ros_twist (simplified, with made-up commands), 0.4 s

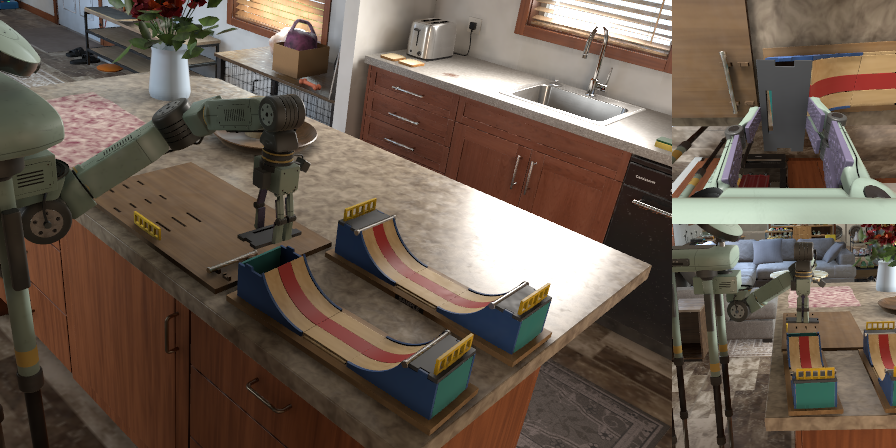R 511 -440 170, -4 0 -100, -1 -100 0, 58. Base. Camera -341 -1360 837, 67 58 -46, 69 -71 10

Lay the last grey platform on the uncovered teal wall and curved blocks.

twist: {linear: {x: 0.001, y: -0.009, z: -0.083}, angular: {x: 0.01, y: 0.00, z: 0.09}}
gripper: {position: 0.049}
cmd_vel: {linear: {x: 0.000, y: 0.000}, angular: {z: 0.000}}
